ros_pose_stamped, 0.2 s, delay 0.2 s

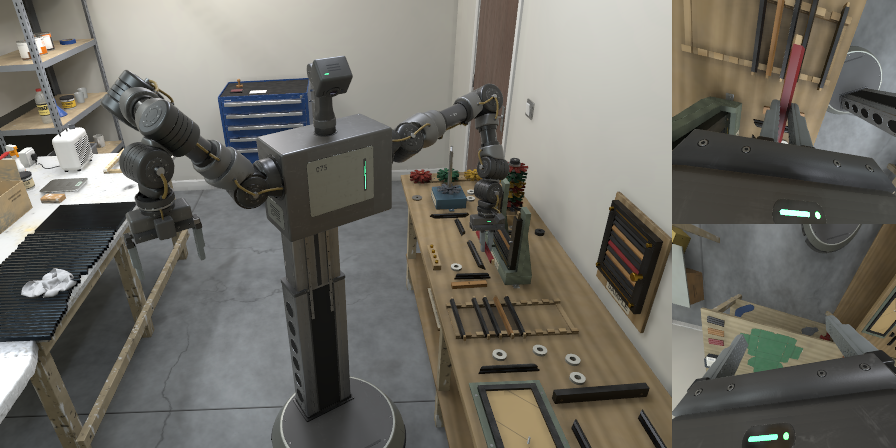R 378 -537 1450, 0 0 -100, 0 100 0, 110. L 200 538 1003, 19 -10 -98, -50 -87 0, 13. Base. Camera 1284 -655 2001, -76 42 -49, 50 86 -5
right_pose: {position: {x: 0.3785, y: -0.5369, z: 1.4504}, orientation: {x: 0.000, y: -1.000, z: 0.000, w: 0.000}}
right_gripper: {position: 0.1100}
left_pose: {position: {x: 0.2004, y: 0.5375, z: 1.0025}, orientation: {x: 0.960, y: -0.256, z: 0.107, w: 0.026}}
left_gripper: {position: 0.0133}
base: {forward: 0.0000, left: 0.0000, turn_left: 0.000}

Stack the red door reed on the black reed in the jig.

right_pose: {position: {x: 0.3785, y: -0.5371, z: 1.4503}, orientation: {x: 0.000, y: -1.000, z: 0.000, w: 0.000}}
left_pose: {position: {x: 0.1581, y: 0.5993, z: 1.0643}, orientation: {x: 0.961, y: -0.256, z: 0.106, w: 0.026}}
left_gripper: {position: 0.0003}
